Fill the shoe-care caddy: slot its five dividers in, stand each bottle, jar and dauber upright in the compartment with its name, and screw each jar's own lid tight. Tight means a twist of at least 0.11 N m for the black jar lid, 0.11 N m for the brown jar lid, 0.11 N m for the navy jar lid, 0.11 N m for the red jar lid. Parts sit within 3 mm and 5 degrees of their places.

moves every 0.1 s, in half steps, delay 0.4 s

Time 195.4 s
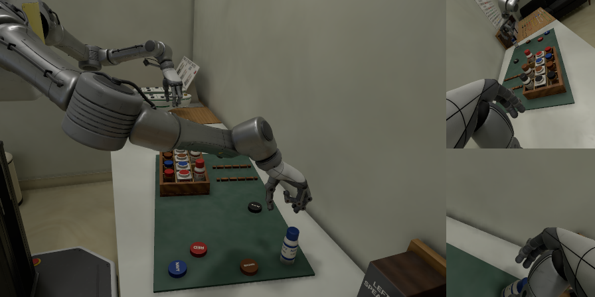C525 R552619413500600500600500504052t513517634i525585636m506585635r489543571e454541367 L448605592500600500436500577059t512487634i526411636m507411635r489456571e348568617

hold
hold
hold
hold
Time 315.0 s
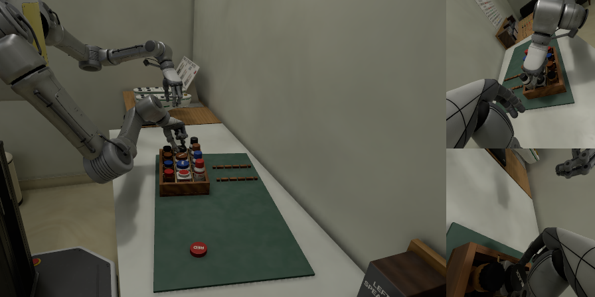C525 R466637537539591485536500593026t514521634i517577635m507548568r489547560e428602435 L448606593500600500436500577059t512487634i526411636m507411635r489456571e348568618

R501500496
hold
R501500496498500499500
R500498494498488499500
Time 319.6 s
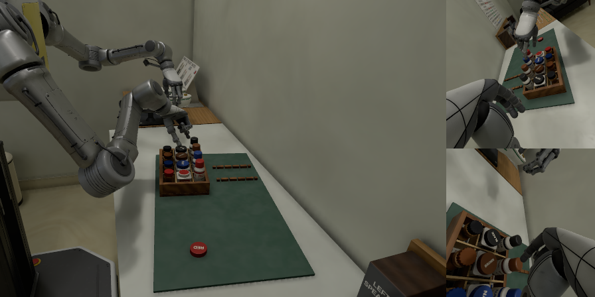C525 R473616506540591486534499594045t512509634i516593636m507547580r489543571e435597407 L448605592500600500436500577059t512487634i526411636m507411635r489456571e348568618

R527500382500508500500
R526500384500508500500
R526502384498508499500
R526506384498508499500e465446407
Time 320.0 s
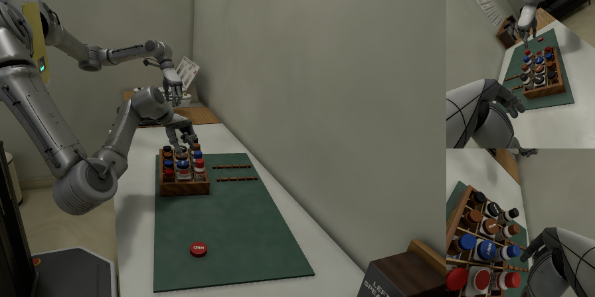C525 R478616482539591484538500593045t512509634i516593636m507547580r489543571e430592385 L448605593500600500436500577059t512487634i526411636m507411635r489456571e348568618

R526510384500508500500
R526514386500508500500
R525520388500506500500
R526526390498504499500
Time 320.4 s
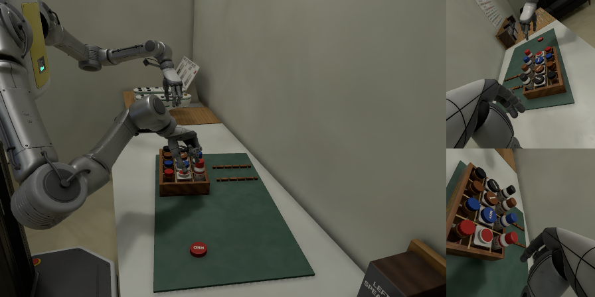C525 R484617458538591482543500591045t512509634i516593636m507547580r489543571e423583364 L448605592500600500436500577059t512487634i526411636m507411635r489456571e348568617

R526534390498504499500
R522548395500504500500
R521562406501504498500
R516576425501504498500
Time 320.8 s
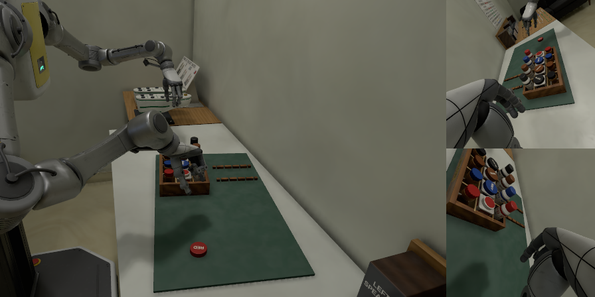C525 R490621435537591481546500589045t512509634i516593636m507547580r489543571e413571348 L448605592500600500436500577059t512487634i526411636m507411635r489456571e348568617

R511584445
R504574470498502499500
R500554487
R499528497
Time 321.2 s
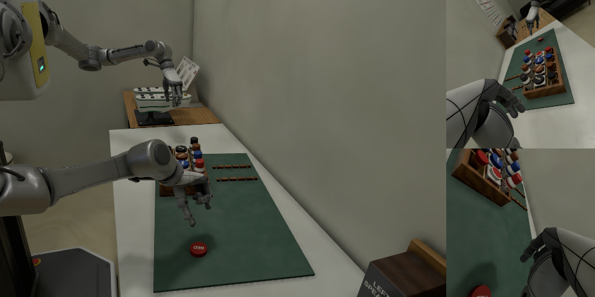C525 R494633415537591480548499587045t512509634i516593636m507547580r489543571e406567342 L448605592500600500436500577059t512487634i526411636m507411635r489456571e348568617

hold
R497498501
hold
hold
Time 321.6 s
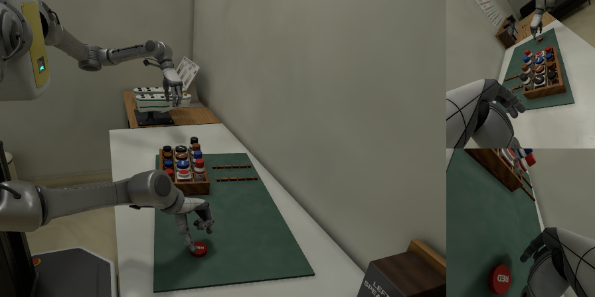C525 R495645411537591479549500587045t512509634i516593636m507547580r489543571e403573344 L448605592500600500436500577059t512487634i526411636m507411635r489456571e348568617

hold
hold
R497498501
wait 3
R496506499t500501500i500497500
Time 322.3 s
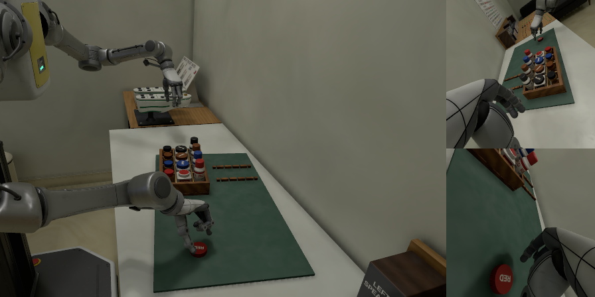C525 R495645411537591479549500587045t512509634i516593636m507547580r489543571e403573345 L448605592500600500436500577059t512487634i526411636m507411635r489456571e348568617

R496514499t501503500i500496500
R496522499i500496500
R496526499i500496500
R496524499t501502500i500495500
R498516499i500495500
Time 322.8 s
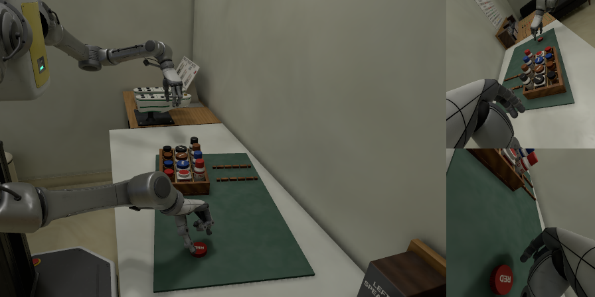C525 R495646411537591479549500587044t512509634i516591636m507547580r489543571e402574345 L448605592500600500436500577059t512487634i526411636m507411635r489456571e348568617

R498508499t501502500i500495500
R498504499t501503500i500495500
Ri500495500
Rt500503500i500494500
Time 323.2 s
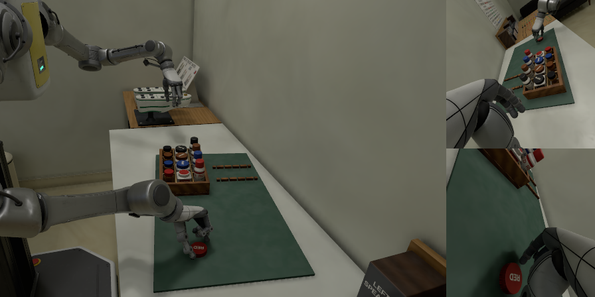C525 R495651411537591479549500587039t512512634i516587636m507547580r489543571e402576347 L448605592500600500436500577059t512487634i526411636m507411635r489456571e348568617

Rt500503500i500494500
Rt500504500i500494500
Rt500504500i500493500
Rt500501500i501497499
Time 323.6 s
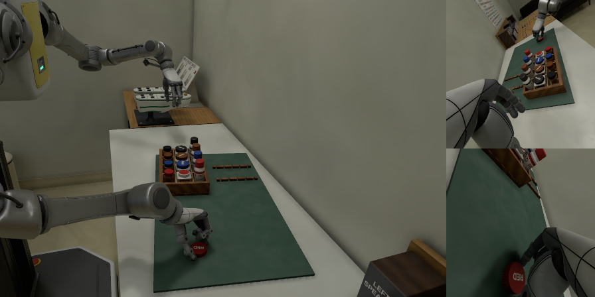C525 R495652411537591479549500587033t513515634i516581636m507547580r489543571e401577347 L448605592500600500436500577059t512487634i526411636m507411635r489456571e348568617

R498500499t500506499i501492498m500500499r500500499
Rt501512498i502487497m500500496r500500497
Rt501515498i502485497
R498496499t501514498m500500497r500500497
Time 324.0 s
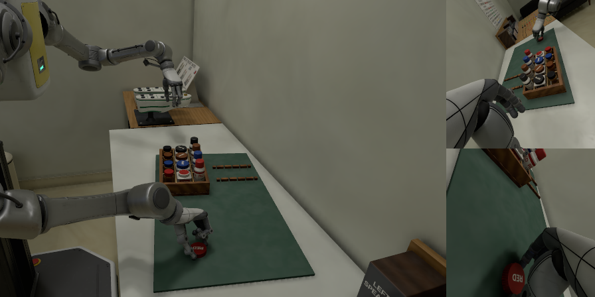C525 R495652411537591479549500587029t513517634i516577636m507547580r489543571e401577347 L448605592500600500436500577059t512487634i526411636m507411635r489456571e348568617

R498482499t501515498i502484497m500500497r500500497
R499460502t501515498m500500497r500500497
R497432509500494500500t501516498m500500497r500500497
R492414523500488500500t501516497i502486496m500500497r500501497
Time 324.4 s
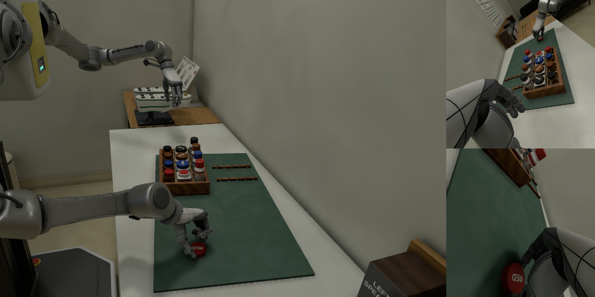C525 R495652411537591479549500587027t513519634i516575635m507547576r489544568e401577347 L448605592500600500436500577059t512487634i526411636m507411635r489456571e348568617

R485410548500476500500t501516497m500500497r500501497
R479420571500466500500t501515497m500500497r500501497
R475438589500454500500t501515498m500501497r500501498
R471456598501444503500t501515498r500501499
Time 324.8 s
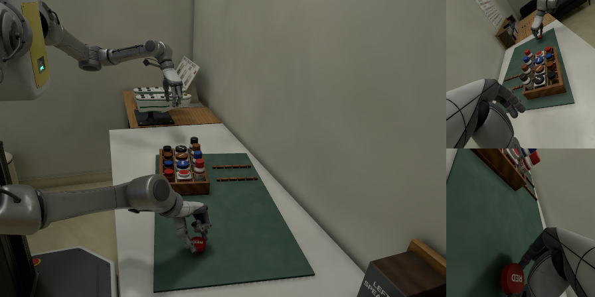C525 R495645412537591480548500588027t513518634i516574636m507547573r489544565e403572344 L448605592500600500436500577059t512487634i526411636m507411635r489456571e348568617

R471470598501436503500t501515498r500502499
R473480594502432501500t501516498
R475490589502430501500t501516498
R475494587501430503500t501516498e608434560
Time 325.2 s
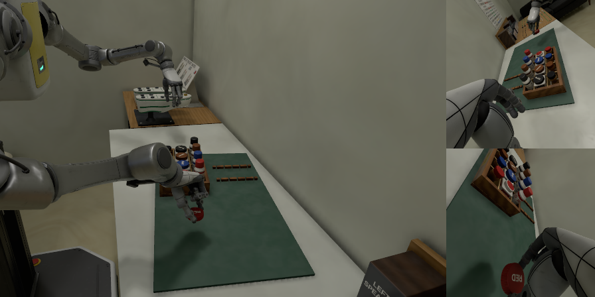C525 R491629425541590488527500596027t513518634i517574635m507548569r489545561e413559341 L448605592500600500436500577059t512487634i526411636m507411635r489456571e348568617

R476496591501430503500t501515498e607448574
R473496599501432503500t501515498e599474586
R472496607499438502500t501516498e586500592
R470498613499444502500t501516498
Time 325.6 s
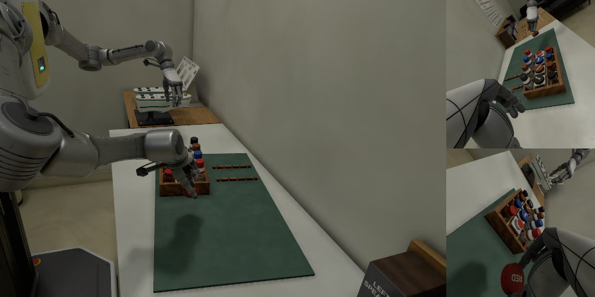C525 R485626448542590510475501597027t513518634i517574635m507548568r489547560e437543350 L448605592500600500436500577059t512487634i526411636m507411635r489456571e348568617

R470506608499456502500t501516497
R473518594499466502500
R482530562500480500500
R492534529
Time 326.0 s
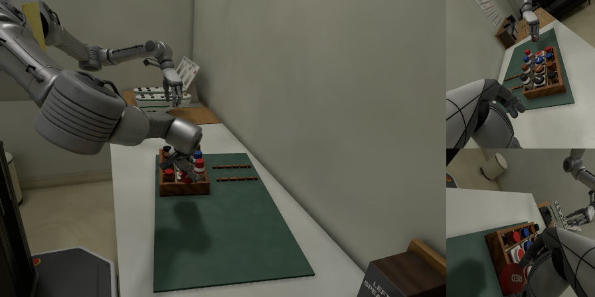C525 R480625469533590527435501576027t513518634i517574635m507548568r489547560e454542367 L448605592500600500436500577059t512487634i526411636m507411635r489456571e348568618

R496524505502498501500
hold
hold
R498498499
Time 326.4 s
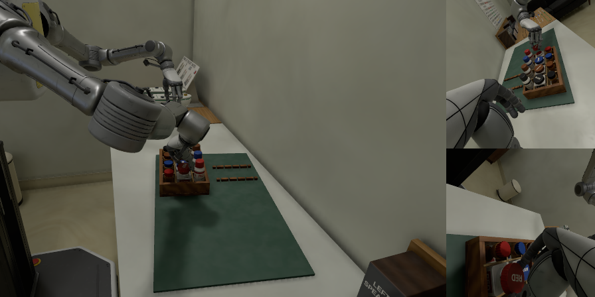C525 R476629486526591533421500561027t513519634i517574635m507548568r489547560e460548379 L448606593500600500436500577059t512487634i526411636m507411635r489456571e348568618

R497498501
R497498508
R497498514
R498498512
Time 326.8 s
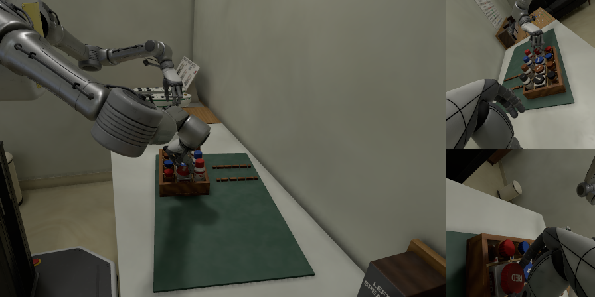C525 R475632486525591534420500560027t513519634i517574635m507548568r489547560e459551380 L448605592500600500436500577059t512487634i526411636m507411635r489456571e348568618

hold
hold
hold
hold
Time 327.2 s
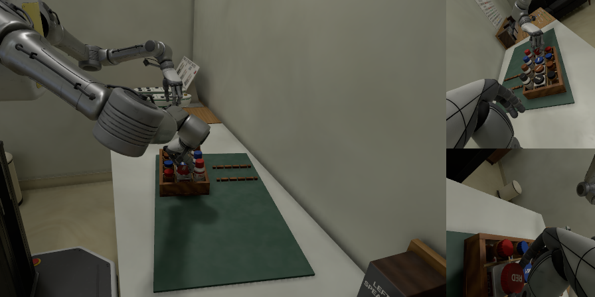C525 R475632488525591534420500560027t513519634i517574635m507548568r489547560e460551381 L448605592500600500436500577059t512487634i526411636m507411635r489456571e348568618

hold
R497500497
hold
hold
R498498499
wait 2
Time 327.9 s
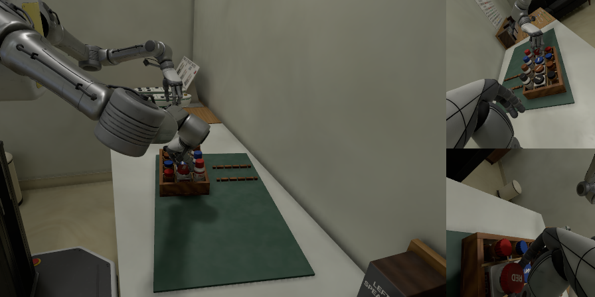C525 R475633489525591534420500560027t513519634i517574635m507548568r489547560e460552382 L448605592500600500436500577059t512487634i526411636m507411635r489456571e348568618

R500502500
R499504502
R497506501
R498506499
R499508497
R499506497
R499504497
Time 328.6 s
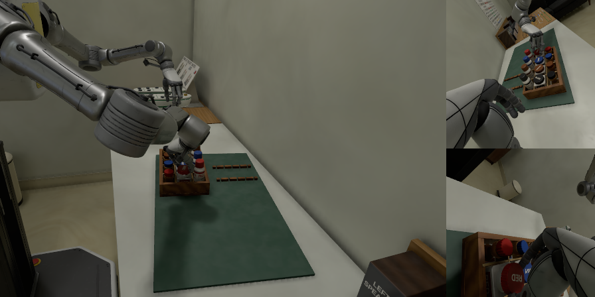C525 R475633489525591534420500560027t513519634i517574635m507548568r489547560e460552382 L448605592500600500436500577059t512487634i526411636m507411635r489456571e348568618

R498504499
hold
hold
hold
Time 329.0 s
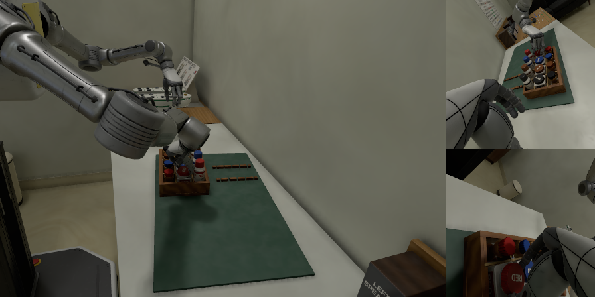C525 R475635489525591534420500560027t513519634i517574635m507548568r489547560e460553383 L448605592500600500436500577059t512487634i526411636m507411635r489456571e348568618

R498502499498522499500
R500502500498546499500
R497502501500564500500
R495502502503572499500
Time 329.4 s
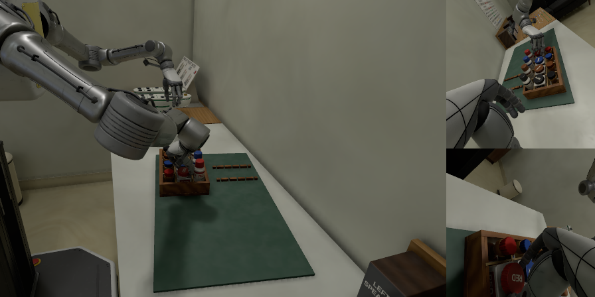C525 R475636489525590534420500560027t513518634i517574635m507548568r489547560e460553383 L448605592500600500436500577059t512487634i526411636m507411635r489456571e348568618

R497502503503584499500e392648483
R501502503501598498500
R504502501501606496500i501487497
R506500502501610496500
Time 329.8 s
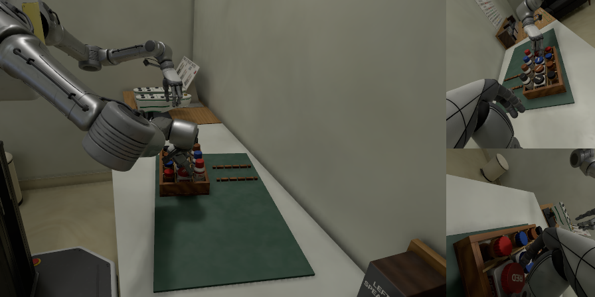C525 R476636489536591520450501587027t513518634i517574635m507548568r489547560e452563377 L448605592500600500436500577059t512487634i526411636m507411635r489456571e348568618

R506500500501602496500
R507500498499592496500
R505500498498580495500
R503500499497568497500
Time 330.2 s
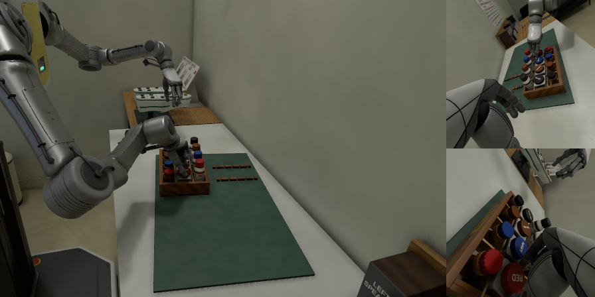C525 R477636489541591496509500600027t513518634i516574635m507548568r489547560e433588381 L448605592500600500436500577059t512487634i526411636m507411635r489456571e348568618

R501500498499542497500
R501500498499518497500
Rt503514498i501490498
Ri501489498
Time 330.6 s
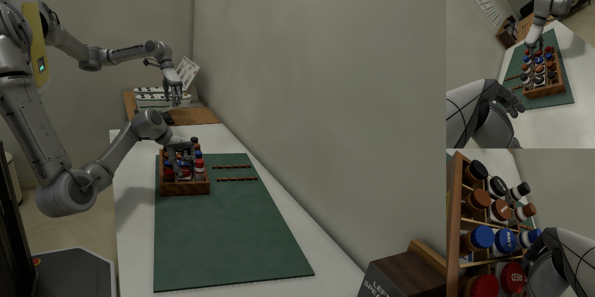C525 R477636488530591472569500573026t513519634i516573635m507548568r489547560e413609405 L448606593500600500436500577059t512487634i526411636m507411635r489456571e349568617

Ri501490498
R501498498t501505499i501496499
Rt500499500i501500500
hold
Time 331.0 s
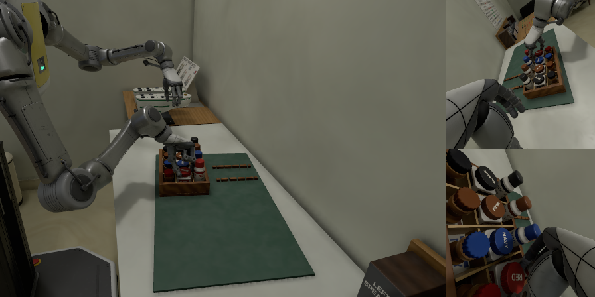C525 R477636488528591469574500567026t513519634i516574635m507548568r489547560e412610408 L448605592500600500436500577059t512487634i526411636m507411635r489456571e348568617

Ri500501500
R499498497t500500499
Rt500499500i500503500
R499496497t499495500i499508500m500499502r500499502
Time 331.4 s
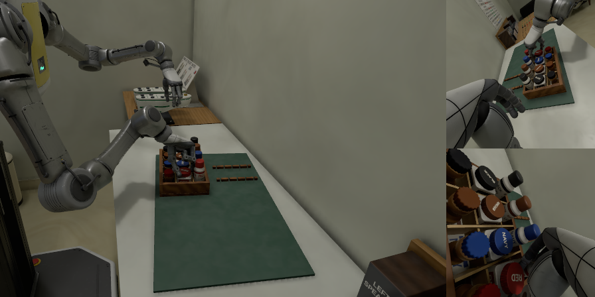C525 R477636488528591469574500567029t513517634i517574635m507548568r489547560e412610408 L448606593500600500436500577059t512487634i526411636m507411635r489456571e348568617

R499492497i499511500m500499506r500498506
R499488497500482500500t500498500i500507500m500500506r500497507
R497484497500458500500t500501500i500504500m499500507r500498507
R496488494500438500500t500503500i500502500m499500506r500499505e545460416
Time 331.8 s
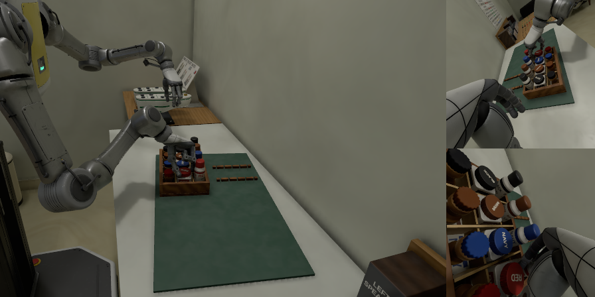C525 R477636488529591469574500567032t513515633i516578635m507548568r489547561e412610408 L448605593500600500436500577059t512487634i526411636m507411635r489456571e348568617

R494494492502424501500t500503500i500501500m500499505
R494498492502410501500t500503500r500500502
R494498492501400503500
R494498492501394503500i500499500
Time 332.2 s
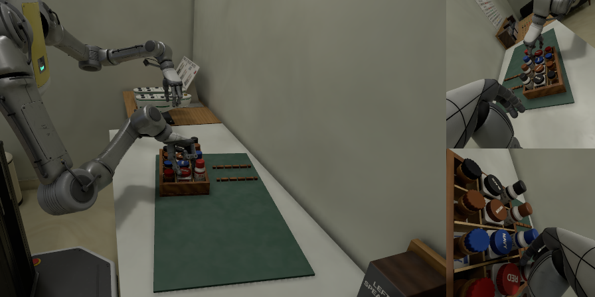C525 R477633488536590476555500583037t513513634i516585635m506547577r489544569e417606399 L448606593500600500436500577059t512487634i526411636m507411635r489456571e348568617

R495498490501392503500
R497496486502402505500
R501496485502414505500e615336511
R502494488501426504500e590370534
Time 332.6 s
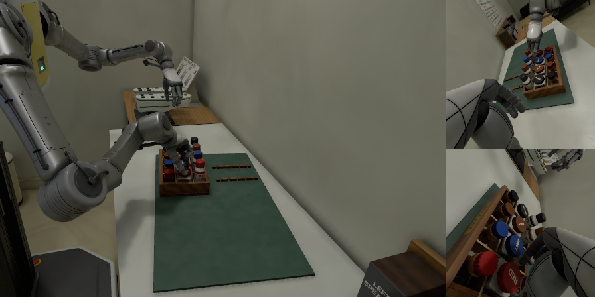C525 R477633488544590499500501600034t513516634i516586635m507547580r489544571e429593383 L448605592500600500436500577059t512487634i526411636m507411635r489456571e348568617

R499494491501436504500
R498492495501456504500
hold
R498496499499494502500
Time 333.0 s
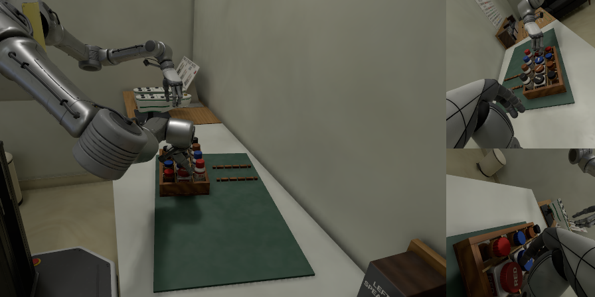C525 R476634487533590528433501574033t513516634i516585635m507547580r489544571e456555378 L448605592500600500436500577059t512487634i526411636m507411635r489456571e348568618

hold
hold
R498508499t500499500i500499500
R498514499t500502500i500496500
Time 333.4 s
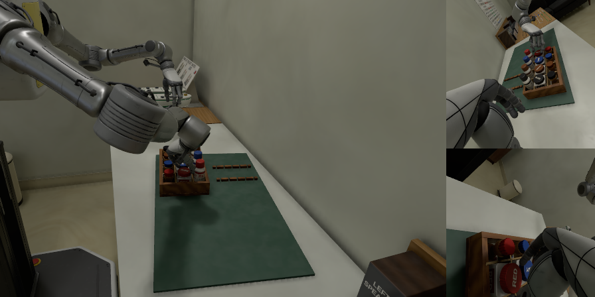C525 R476633487526590534420500560033t513516634i516585635m507547580r489544571e460550381 L448605592500600500436500577059t512487634i526411636m507411635r489456571e348568617

R496514499t500503500i500495500
R496508499t500504500i500495500
R498504499i500501500
Rt500503500i500502500
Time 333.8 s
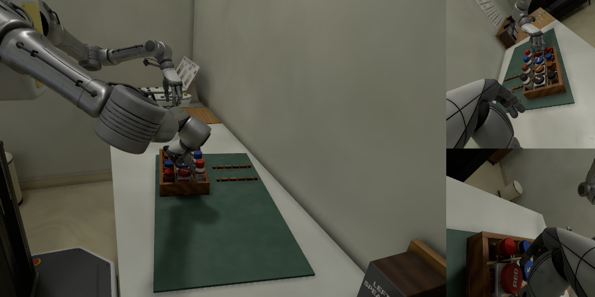C525 R476635487525591534420500560033t513516634i516584635m507547580r489544571e460551382 L448606593500600500436500577059t512487634i526411636m507411635r489456571e348568617

hold
R498500499500504500500t500501500i501497500
R496502499498524499500t500506499i501491499m500500499r500500498
R496502501498546499500t500511499i501486498m500500496r500500497
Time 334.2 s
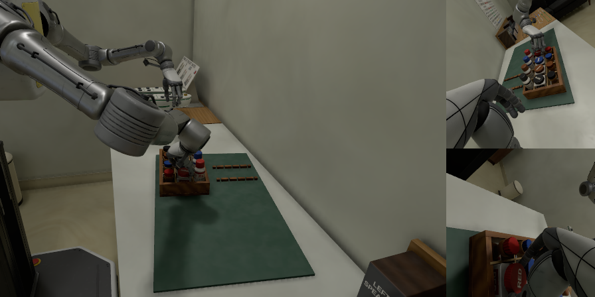C525 R475636487525591534420500560029t513519634i516582635m507547580r489544571e460551382 L448605592500600500436500577059t512487634i526411636m507411635r489456571e348568617

R490500503500560500500t500513498i501486498r500500497e451564464
R490498505503568499500t501514498i502486498m500500497r500500497e416618462
R492500506503580497500t501515497m500500497r500500497e382660479
R496500505503596497500t501516497i501487497m500500497r500500497e362676512
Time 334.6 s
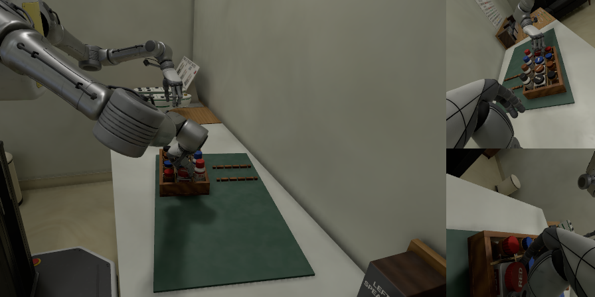C525 R476636487530591528430501572026t514521634i516579635m507547578r489544569e459552380 L448606593500600500436500577059t512487634i526411636m507411635r489456571e348568617

R498500506501606496500t501515497m500500497r500500497
R501500504501610496500t501514497m500500497r500501497
R502498507499604496500t501514497m500500497r500501497
R502498505499594497500t501515497m500500497
